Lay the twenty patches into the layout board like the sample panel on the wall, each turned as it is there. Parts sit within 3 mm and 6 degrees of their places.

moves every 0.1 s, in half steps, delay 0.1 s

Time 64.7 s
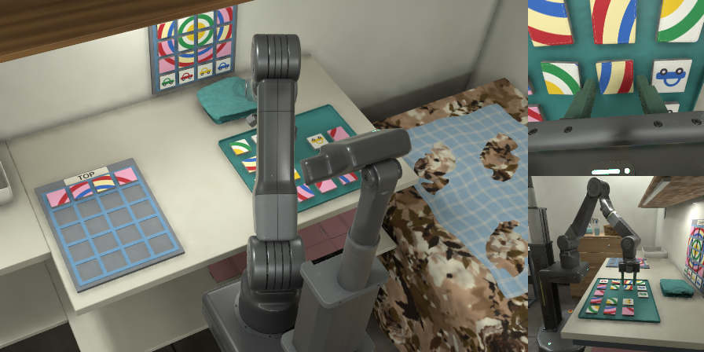C547 R536862605500600500446500584053e525733546

R499516497
R499510497
hold
hold
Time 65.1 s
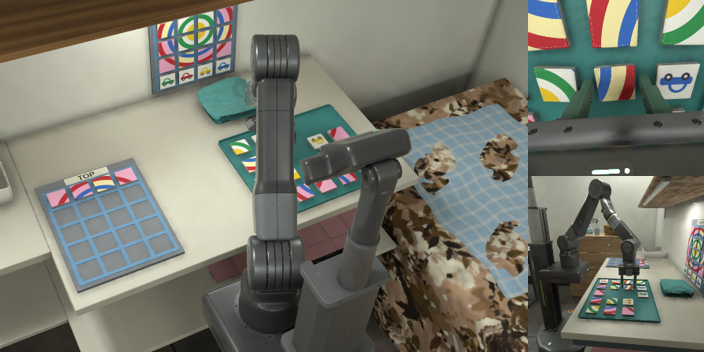C547 R536866604500600500447500584058e525735548

hold
R500498500502500501497
hold
hold
R499498497500500500497
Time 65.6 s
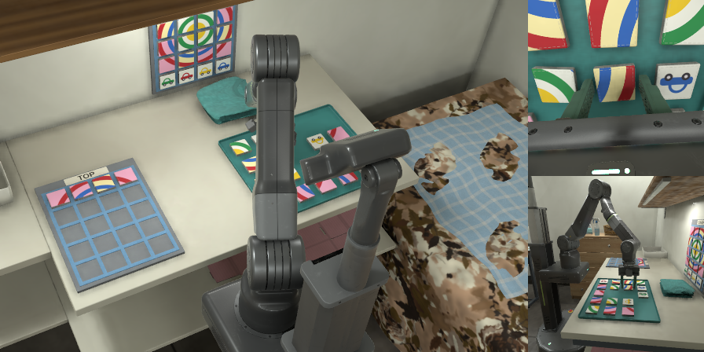C547 R536866605500600500447499584054e525735548

hold
R499500497500500500497
hold
R499500497500500500497
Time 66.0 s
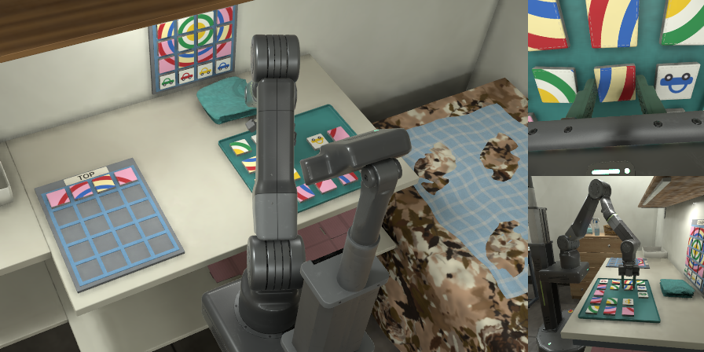C547 R536866605500600500447500584050e525735548

R499490497
R499472497
R485454491501498498500
R457440480501496498500
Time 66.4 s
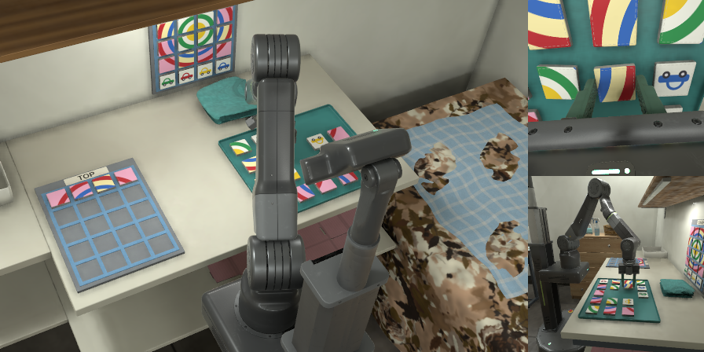C547 R536863604500600500446500584050e525733547

R430444465500490500500
R412462457500484500500
R402480454500476500500
R399490453500470500500
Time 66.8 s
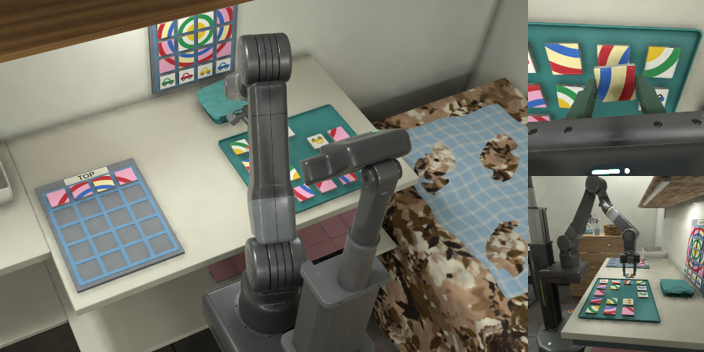C547 R520853597500600501439500579050e519726536

R399496451499466502500
R399498451499464502500
R399498453499464502500
R398498450500462500500
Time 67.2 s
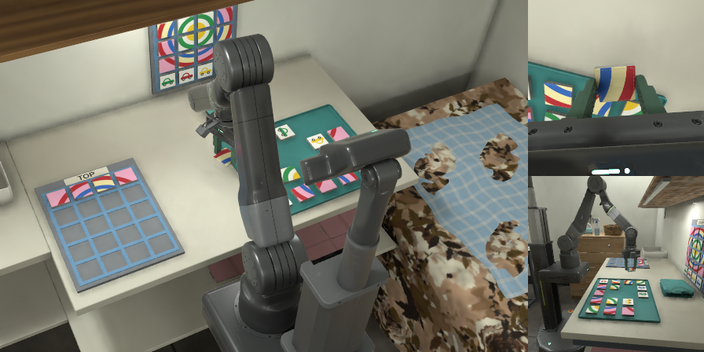C547 R501853588500600500423500564050e508723529

R399498451500462500500
R399498453499464502500
R399500453499464502500
R399500451500462500500
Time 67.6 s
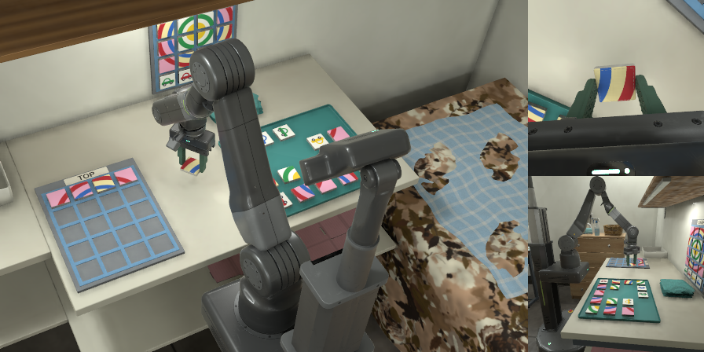C547 R476852577500600500407500537050e498722522

R401498452500462500500
R400498453499464502500
R400498453499464502500
R400498453499462502500
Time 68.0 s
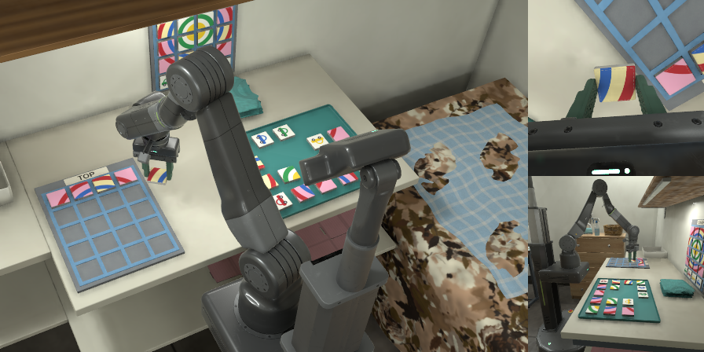C547 R455853567500600500401500510050e488724516

R401500452499462502500
R401500452499464502500
R399498453500464500500
R400498453500464500500
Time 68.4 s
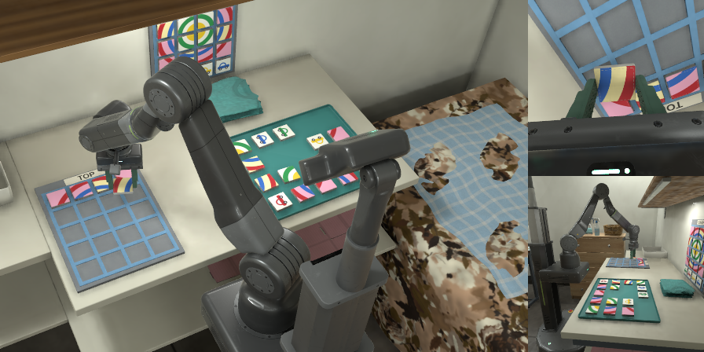C547 R433853557500600500402500483050e478727510

R400502453499466502500
R401506452499470502500
R408516455500476500500
R419526460499482502500
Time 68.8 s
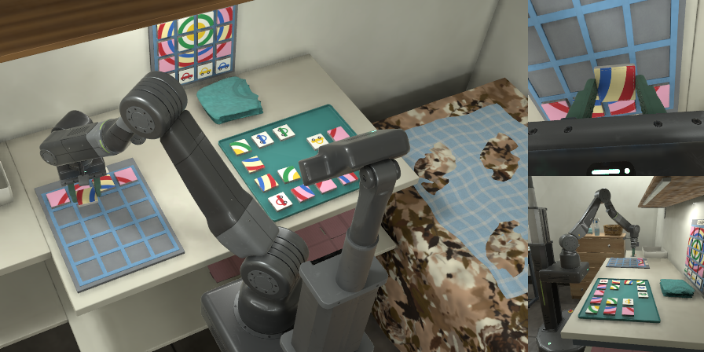C547 R411854547501600500409501460050e467732505

R440532472499488502500
R467532485
R488524492
R499510497
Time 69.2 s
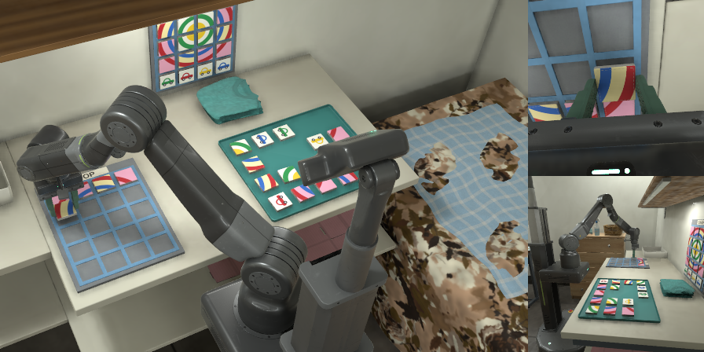C547 R400861542501600500412501453050e457740503

hold
hold
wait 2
R504498500
hold
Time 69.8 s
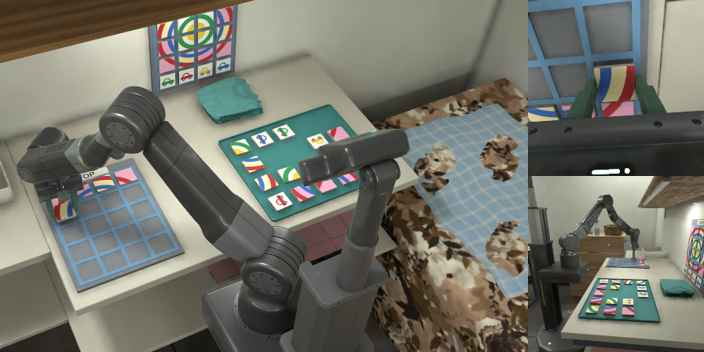C547 R400862542500600500412500453050e457741503

R504498502
hold
hold
R503504499
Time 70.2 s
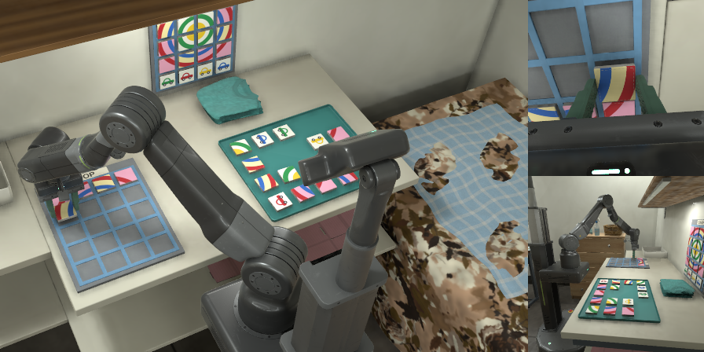C547 R400862542500600500412500453050e457741503

R503508499
R503512499
R501512498
R503510499
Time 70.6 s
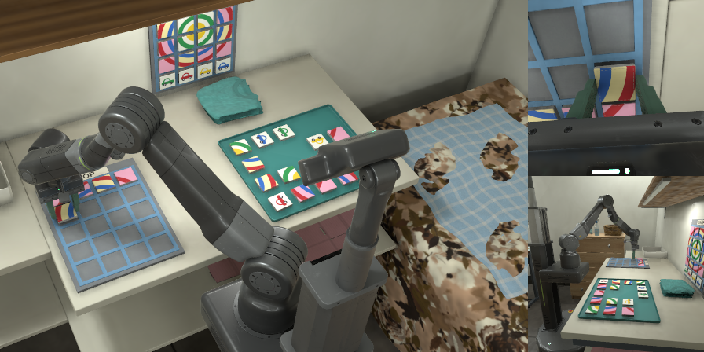C547 R400863542500600500412500453050e456741503

R503506499
hold
R503504499
hold
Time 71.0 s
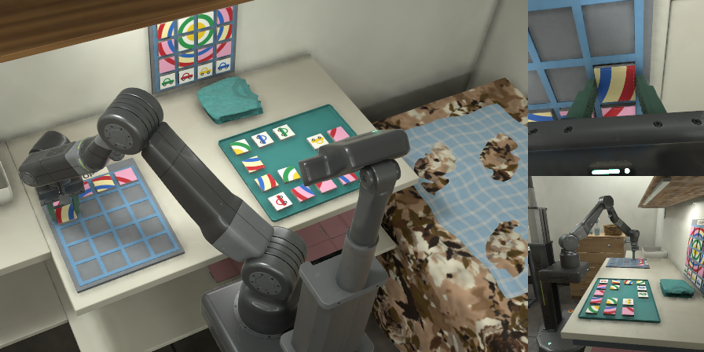C547 R400865542500600500412500453050e455742504

hold
R502496501
R502492501
R503490499
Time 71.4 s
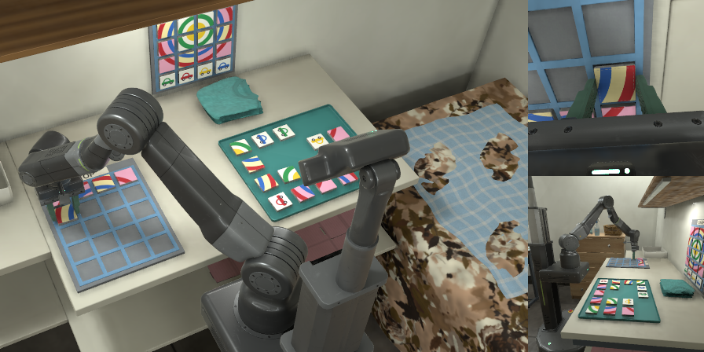C547 R400865542500600500412500453050e455742504

R503490499498500499500
hold
hold
hold
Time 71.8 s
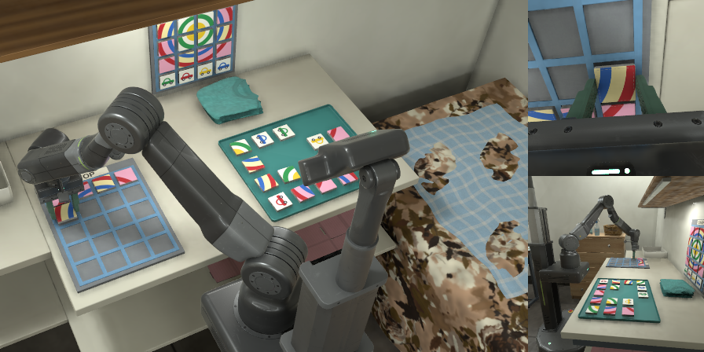C547 R400863542501600499412500453050e456742504

R504502500
R504506500502498501500
R503506499
R501504498
hold
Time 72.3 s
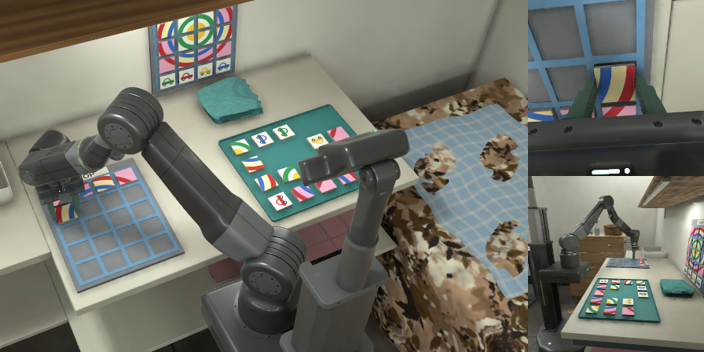C547 R400865542500600500412500452050e455742504

R502500501
hold
hold
R503500499500500500508
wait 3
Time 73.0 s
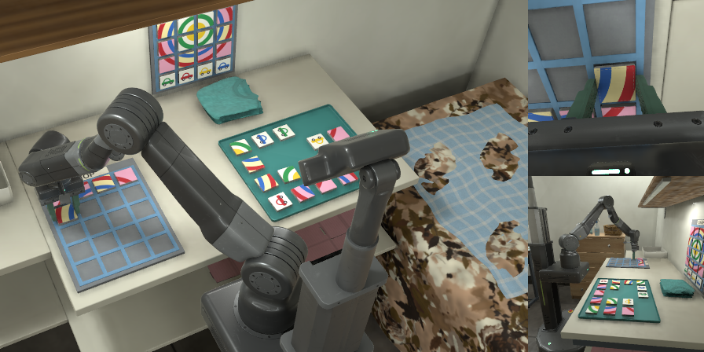C547 R400865542500600500412500452050e455742504

hold
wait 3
R502498501500500500497
hold
hold
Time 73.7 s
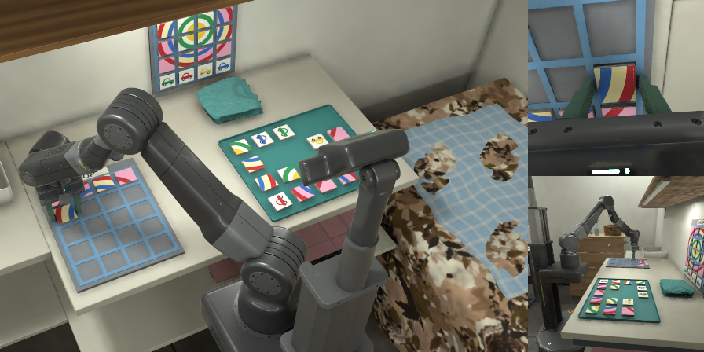C547 R400865542500600500412500452057e455743504

R503498499500500500497
hold
R501498498502500501497
hold
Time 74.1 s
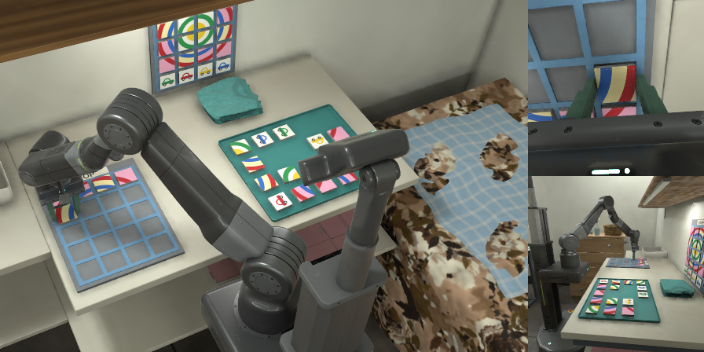C547 R400865542501600500412500452050e455743504

R503498499500500500497
hold
hold
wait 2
R503492499
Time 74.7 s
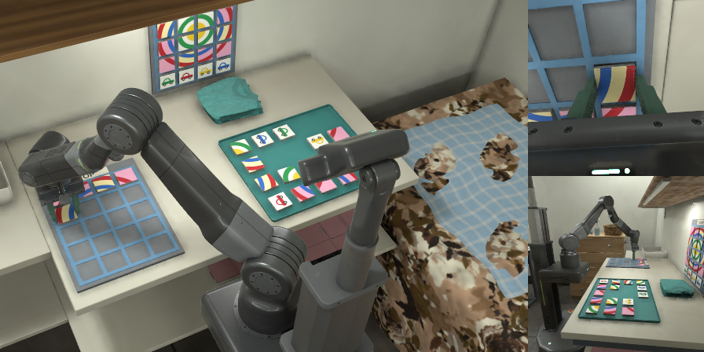C547 R400865542501600500412501452050e455743504

R503488499
R502488496492500498500
R502492496486500496500
R503496499490500498500
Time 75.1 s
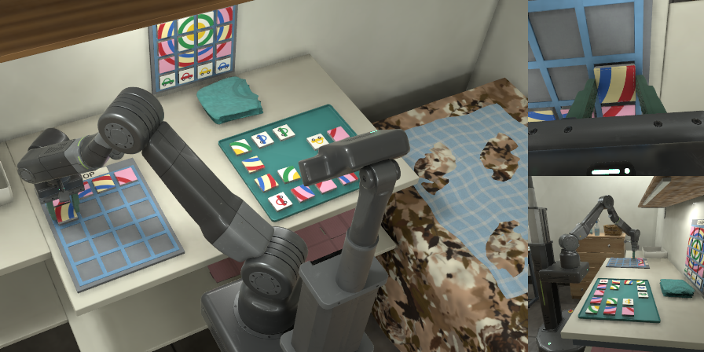C547 R400863542502600496412500452050e456742504

hold
hold
R503502499
R503508499
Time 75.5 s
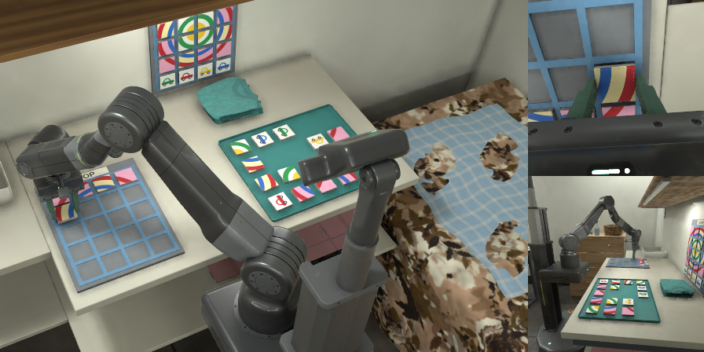C547 R400863542502600494412499452050e455743505

R503510499
R503506499
R503502499
hold
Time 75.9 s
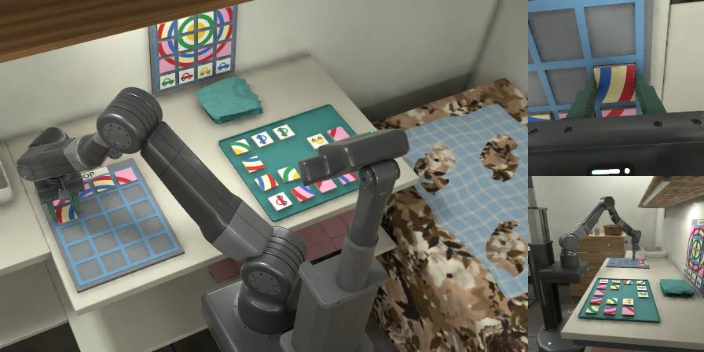C547 R400865542502600494412499452050e455744506

hold
R503498499500500500508
hold
hold
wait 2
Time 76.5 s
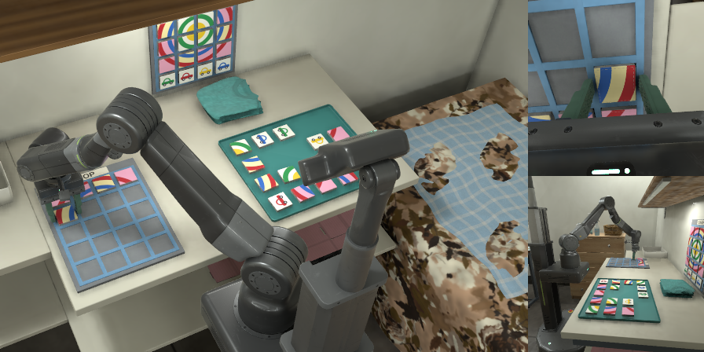C547 R400865542502600494412499452058e455744506

hold
R503480499
R508460502
R532444511
R564442519
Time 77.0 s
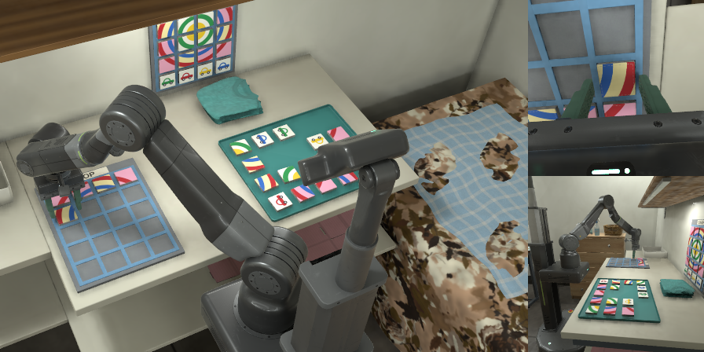C547 R401860542502600494412499452058e457742505

R589452526
R603472530500502500500
R608486533
R609494536
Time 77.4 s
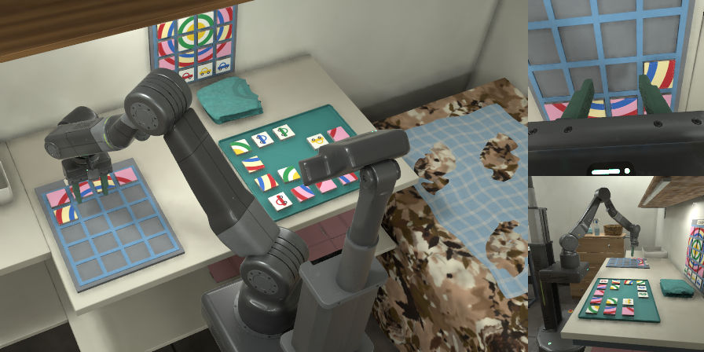C547 R420852548502600493412499453058e469731506

R610498534503500499500
R610498534
R610498534502502501500
R610498534502502501500
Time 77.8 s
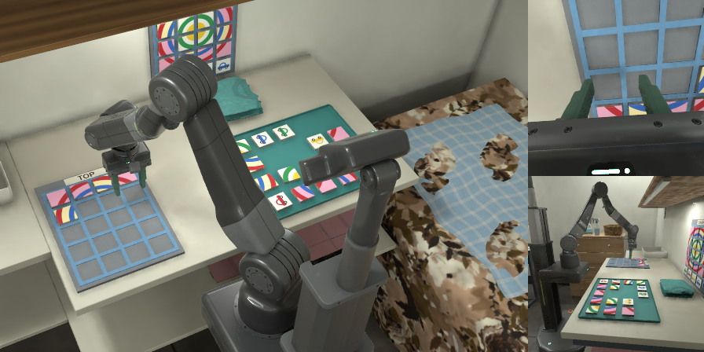C547 R444852556502600494412499453058e481725510

R611498532503502499500
R610498534
R608500533503502499500
R608498533
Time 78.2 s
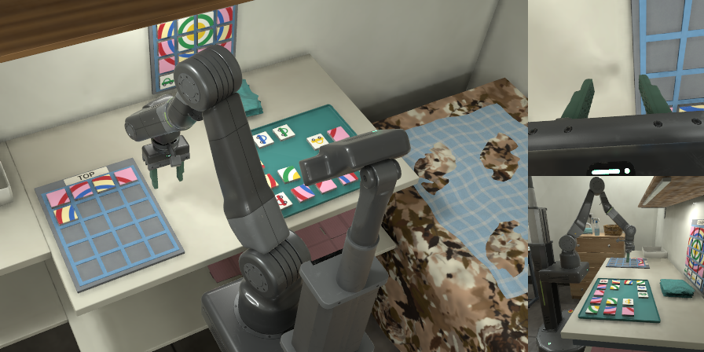C547 R467852563501600496411499455058e492721514

R608498533502500501500
R610498534504500502500
R610500534
R608500533503502499500
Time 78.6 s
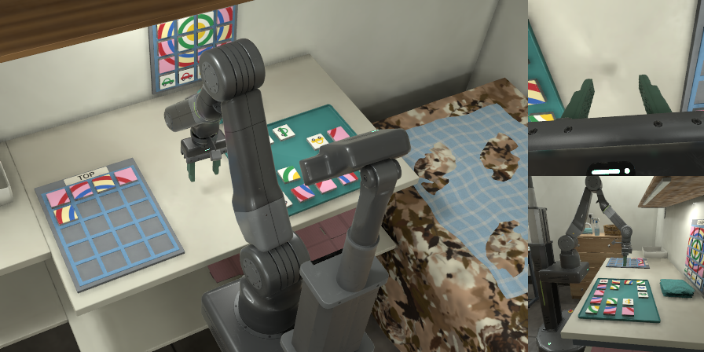C547 R490851570500600497411499455058e503719518

R608498533
R608498533503502499500
R608498533
R607500535
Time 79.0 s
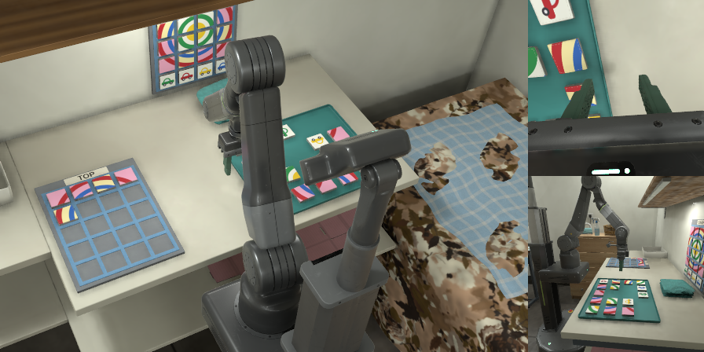C547 R513852578499600498410499456058e514718523

R607504535503500499500
R606512532
R597522530503502499500
R581532525
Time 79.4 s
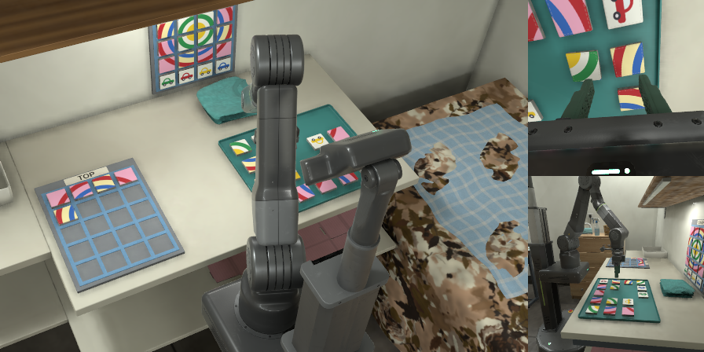C547 R536853585499600499410499456058e524720529

R551534517
R525530507
R506518501
hold
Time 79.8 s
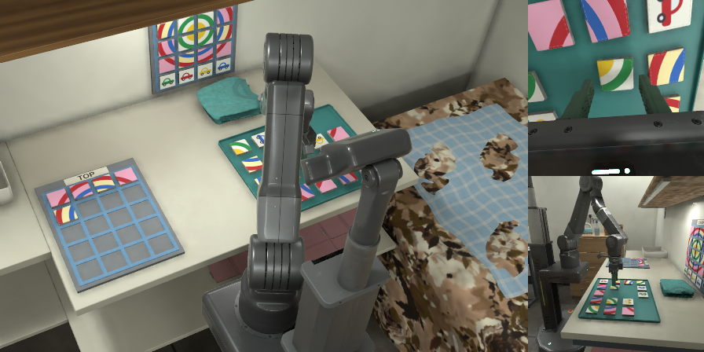C547 R546860588499600500410499457058e530725537

hold
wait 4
R497500496
hold
hold
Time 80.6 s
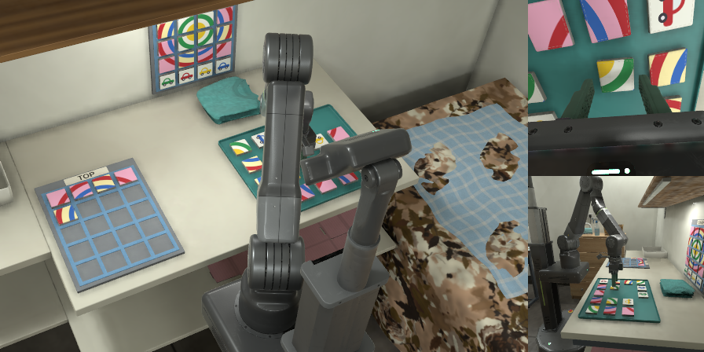C547 R546861588500600500410500457058e530726538

R499498497
hold
R499502497
R498510499
R500518500
R501522498
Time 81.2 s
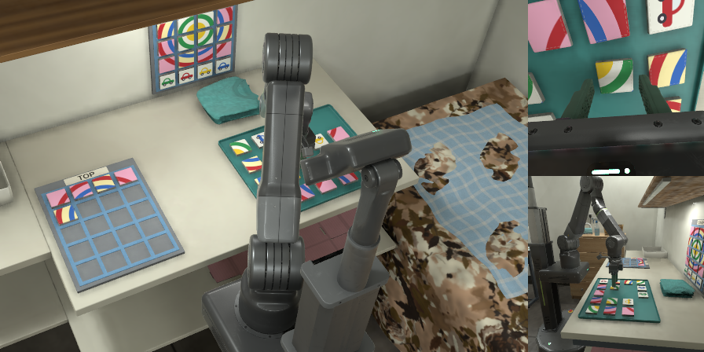C547 R545862588500600500410500457058e530726538

R501518498
R499514497
R499508497
hold
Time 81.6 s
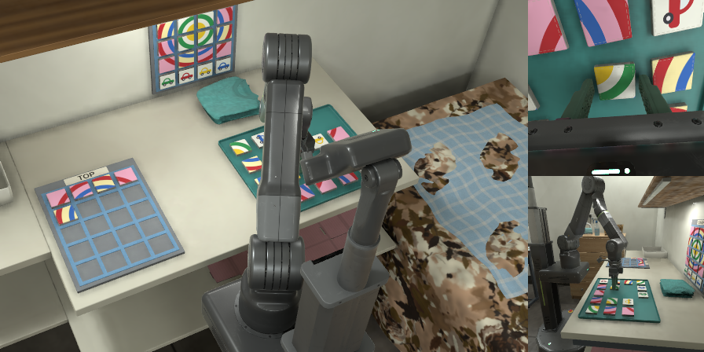C547 R546866588500600500410500457058e530729541

hold
R501498498500500500497
hold
hold
R498498499
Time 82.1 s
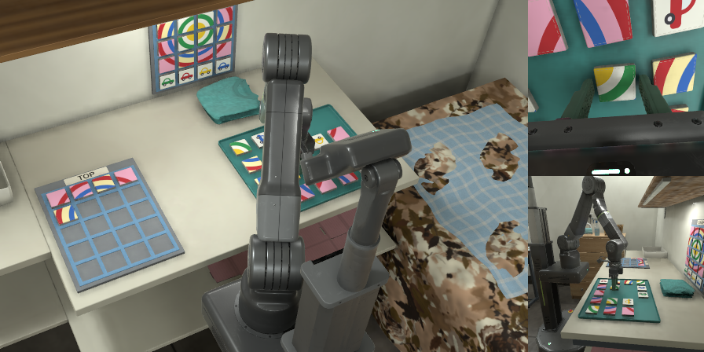C547 R546866588500600500410500457058e530729542

R498498499500500500497
hold
R499498497500500500497
hold
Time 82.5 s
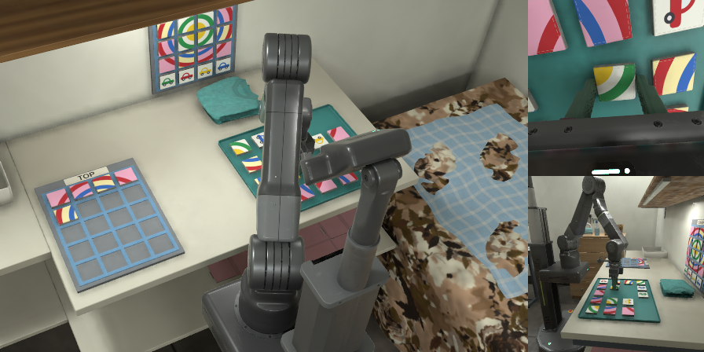C547 R546866588500600500410499457052e530729542

R499498497501500498497
hold
R499496497
R499482497
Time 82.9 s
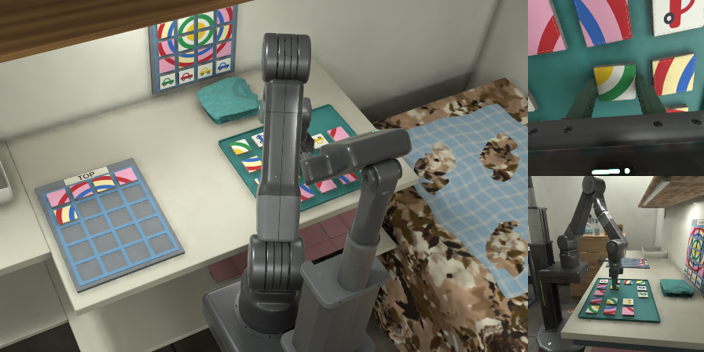C547 R545866588500600500410500457050e530729542

R495464497
R469446490
R440440481
R416452472500498500500
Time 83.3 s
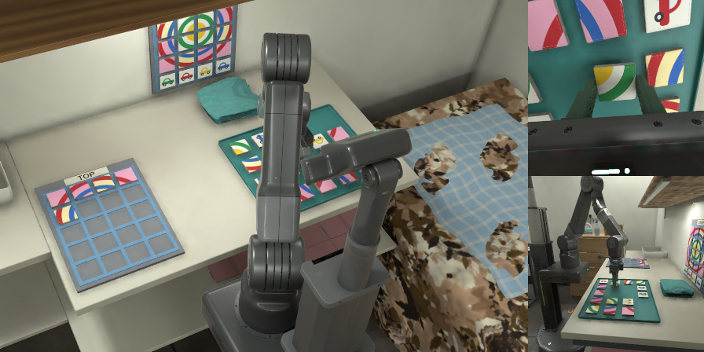C547 R543860588500600500410500457050e528725536

R403472468
R394486466
R392494467
R392498467499498502500
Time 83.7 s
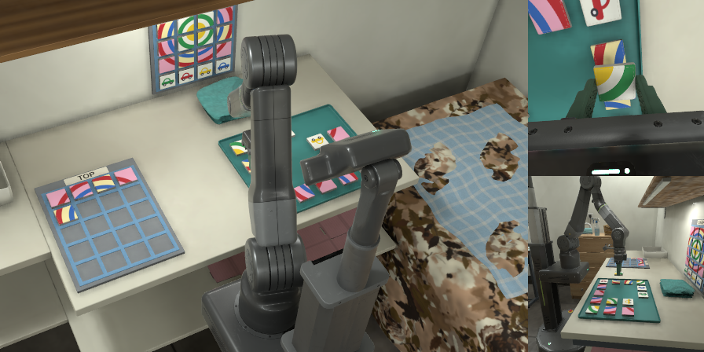C547 R523853581501600500410501456050e519720526

R392498467
R394498468
R394500468
R394500468
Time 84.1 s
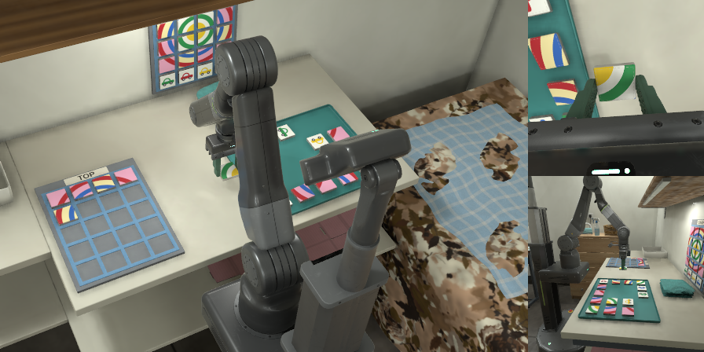C547 R500852575501600500410500455050e508719521

R392500467499498502500
R392500467
R394500468
R394498468501498503500
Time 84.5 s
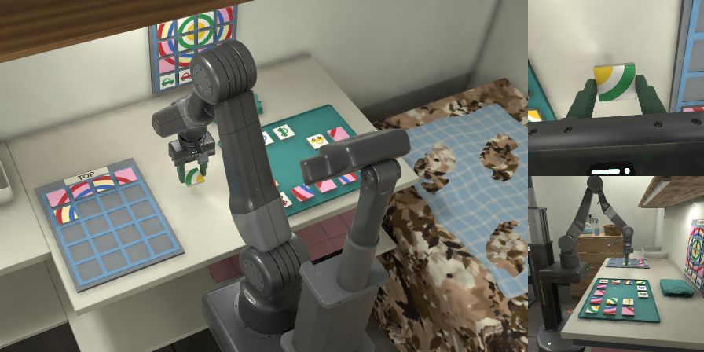C547 R477853568501600500411500455050e497720516

R394498468
R394498468
R395500469
R395500469
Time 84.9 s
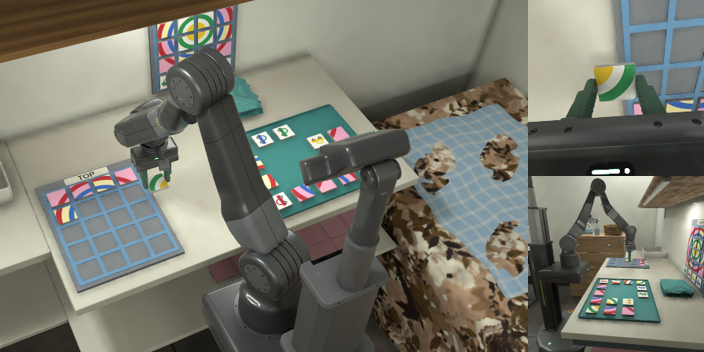C547 R454852561500600500411500454050e487722512

R394500468499498502500
R395504469
R397510470
R408522470
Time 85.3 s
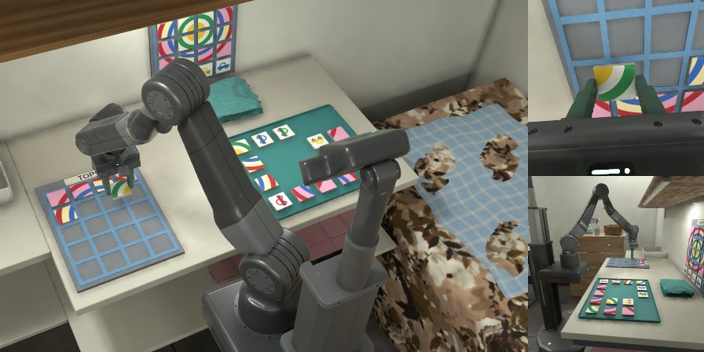C547 R431853555500600500412500453050e476727509

R423532475
R452534484
R479530492
R495516497
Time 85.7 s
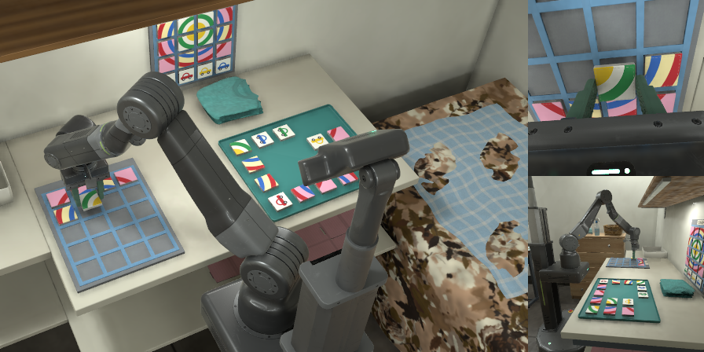C547 R414859550500600500412500453050e464735507

hold
hold
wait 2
R504498500
R506498501
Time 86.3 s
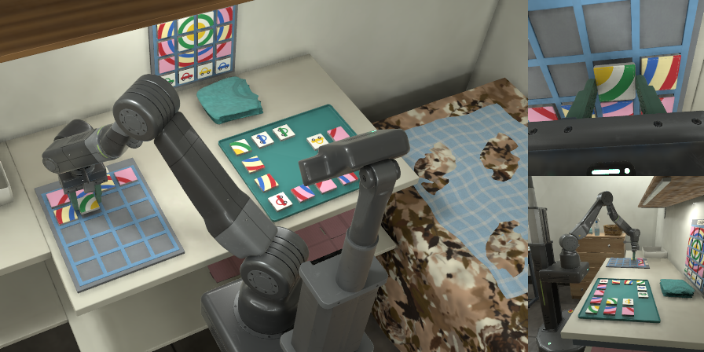C547 R413862549499600500412499453050e463737508

hold
hold
hold
R503504499
R502510501
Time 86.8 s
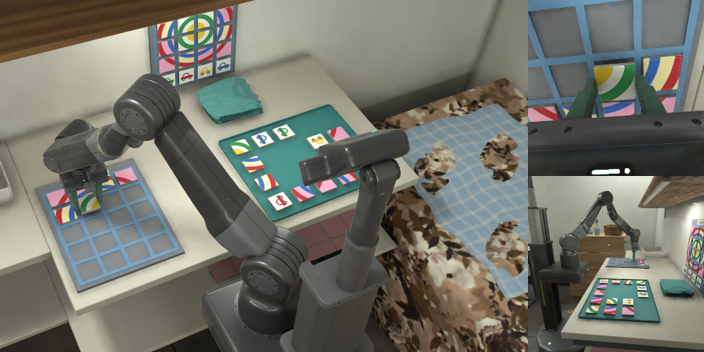C547 R414862549499600500412499453050e463736508

R502512501
R503512499
R504510497
R503506499
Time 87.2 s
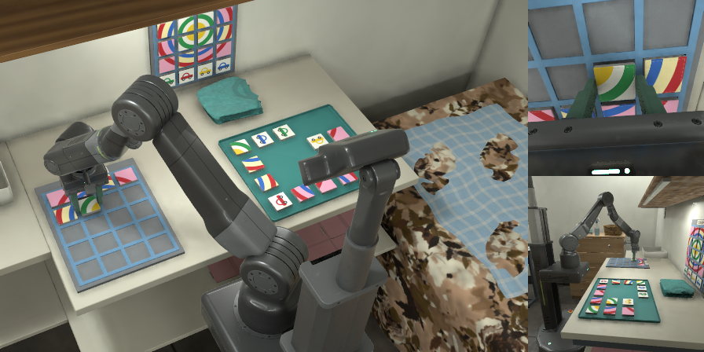C547 R414864550499600500412499453050e462738508

R500502500
hold
R502500501500498500500
hold
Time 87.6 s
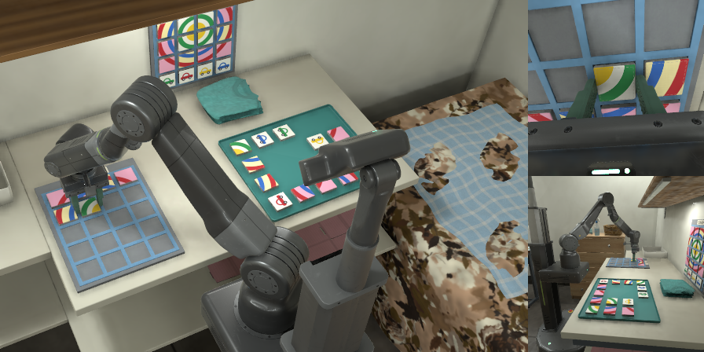C547 R414865549500600500412499453050e461738509

R503500499500500500500
R503500499500502500503
hold
R503500499500500500500
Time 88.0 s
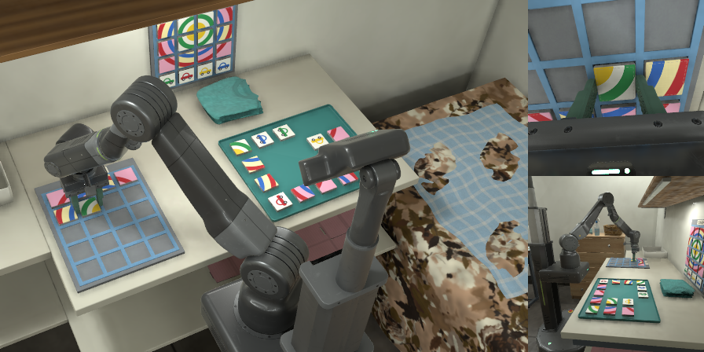C547 R414865550500600500412499453050e461738509

hold
hold
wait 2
R502480501
R507460503
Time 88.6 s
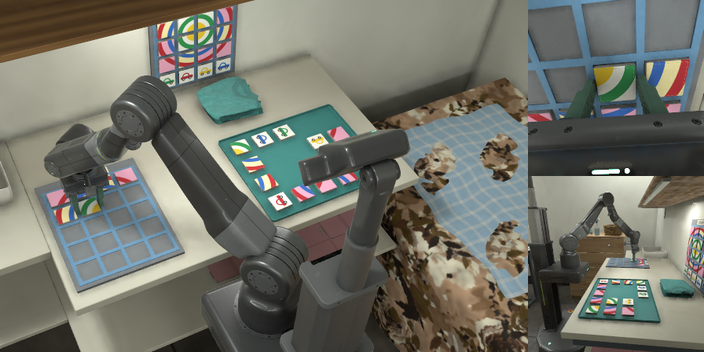C547 R414865549500600500412500453053e461738509

R530444516
R557442533
R578452550
R590472558
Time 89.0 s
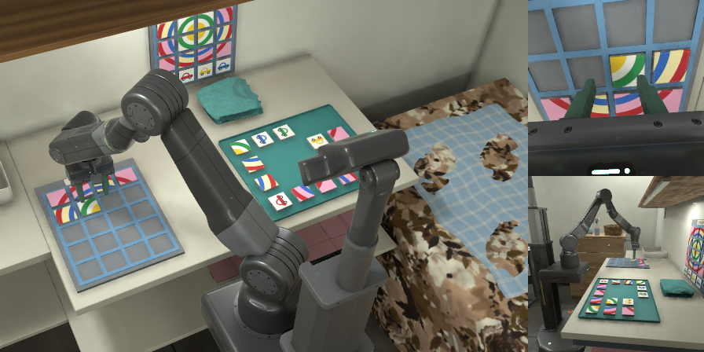C547 R419855553499600500412499453053e469732509

R596488560
R597494561
R599496562
R599498562
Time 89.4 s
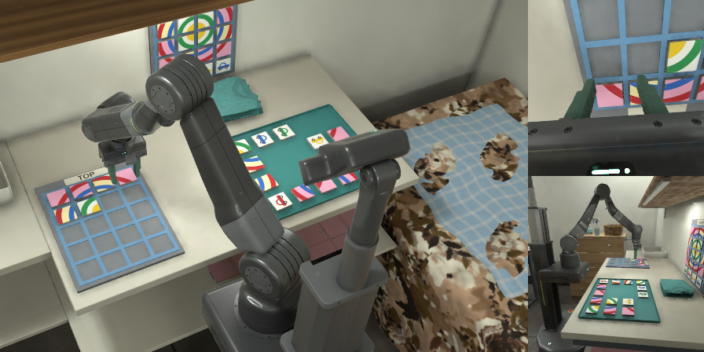C547 R439852566499600499412499453053e480727515

R598498559
R596498560
R597500561501502498500
R597500561
